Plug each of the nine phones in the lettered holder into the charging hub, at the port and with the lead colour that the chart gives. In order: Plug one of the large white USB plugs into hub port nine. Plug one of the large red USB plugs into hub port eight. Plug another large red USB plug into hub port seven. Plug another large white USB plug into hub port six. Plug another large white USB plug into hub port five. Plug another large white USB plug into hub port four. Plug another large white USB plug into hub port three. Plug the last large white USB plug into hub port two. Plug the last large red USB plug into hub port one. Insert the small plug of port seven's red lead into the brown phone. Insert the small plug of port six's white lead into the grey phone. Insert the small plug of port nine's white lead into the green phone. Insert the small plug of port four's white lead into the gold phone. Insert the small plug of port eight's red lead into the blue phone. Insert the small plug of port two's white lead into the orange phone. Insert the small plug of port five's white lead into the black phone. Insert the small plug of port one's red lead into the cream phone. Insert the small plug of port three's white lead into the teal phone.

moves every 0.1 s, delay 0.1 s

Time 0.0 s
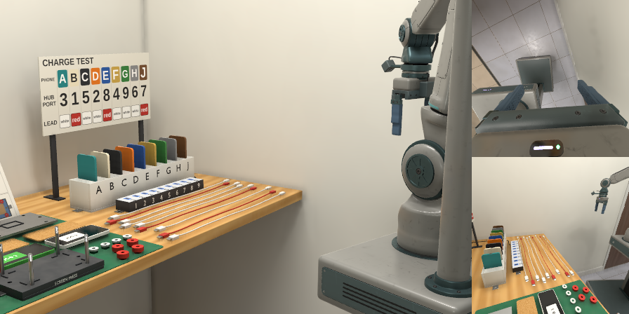C511 R608562622500600500579500562110e610471540

hold
R500498500
R500492500e500492500
R500483500e500483500
R500476500e500477499
R500472500e501478498
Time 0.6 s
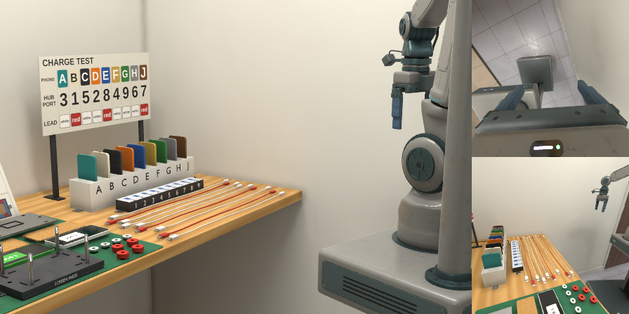C511 R608557622500600500579500562110e610468540

R500475500e501479499
R500478500e500479500
R500480500e500479501
R500480500e500479501
R500480500e500479500
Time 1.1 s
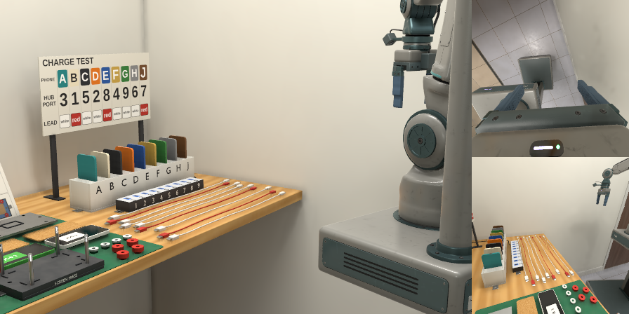C511 R608544622500600500579500562110e611457539

R500482500e499479501
R500489500e498482503
hold
hold
hold
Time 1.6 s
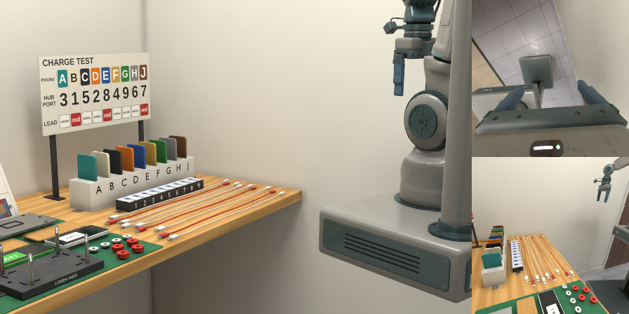C511 R608539622500600500579500562110e610447540

hold
R500499500
B503500501
B510500505
B522500510
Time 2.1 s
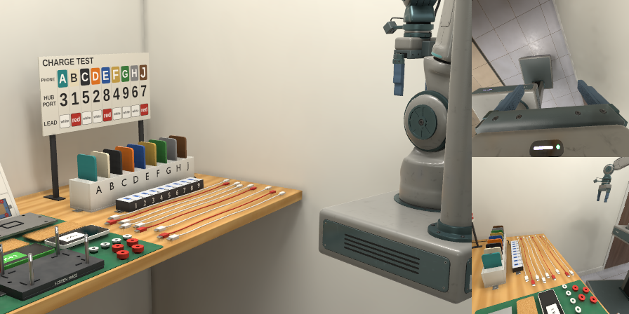C511 R608538622500600500579500562110e610448540

B534501516
B545501521
B553501524
B560501526
R499500501 B566502530
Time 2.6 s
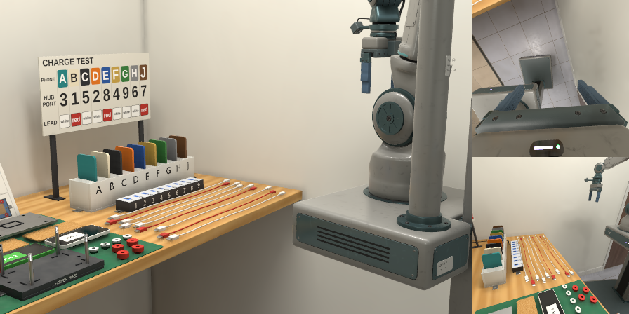C511 R591538635500600500575500566110e598448554

B569502532
B569502531
B568502529
B564502529
B558502526
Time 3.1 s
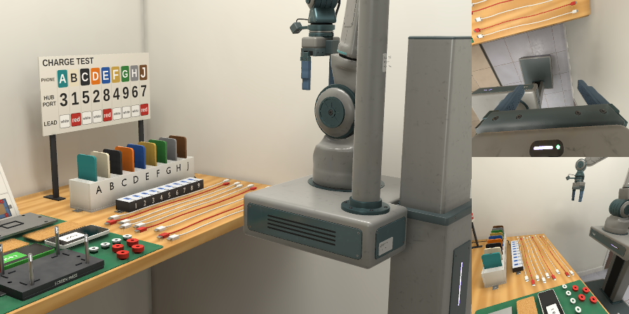C511 R553538661500600500566500575110e572448579

B551501522
B542501517
B531501513
B519500508
hold
